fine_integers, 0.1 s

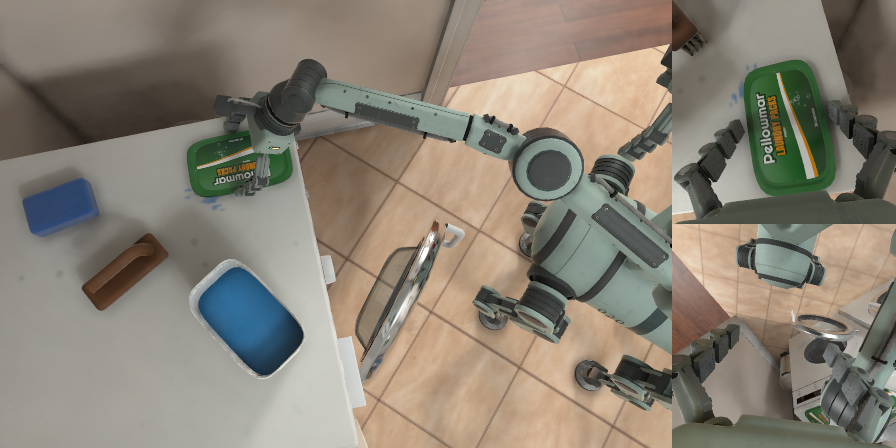R 331 40 1066, 0 0 -100, 0 100 0, 116. L 849 349 865, 40 39 -83, 70 -71 0, 116. Camera 510 546 1730, 14 -22 -97, -84 -54 0
33104,4029,106611,-11,-31412,-12,11600,84875,34893,86497,-25986,-10673,-7940,11600

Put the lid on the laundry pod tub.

33097,4036,106615,-10,-31413,-13,11600,84811,34949,86032,-25979,-10684,-7943,11600
